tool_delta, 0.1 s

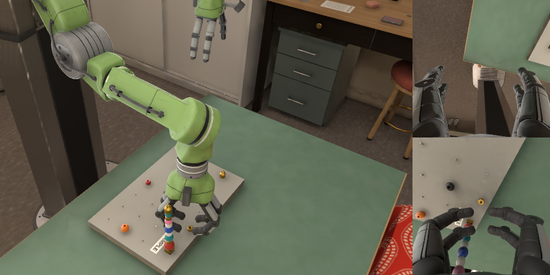R -11 673 520, -3 99 -13, 99 1 -17, 21, tips 18 -19 130, 18 18 130, -18 19 130, -18 -19 130. L 28 503 1025, 0 100 0, -34 0 -94, 126, tips 18 74 147, 18 -74 147, -18 -74 147, -18 74 147. Base. Camera 726, 2 63 77, 100 -4 0

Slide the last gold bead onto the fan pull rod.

R501500505500499500501i500500500m500500500r500500500 L500500500 B500500500
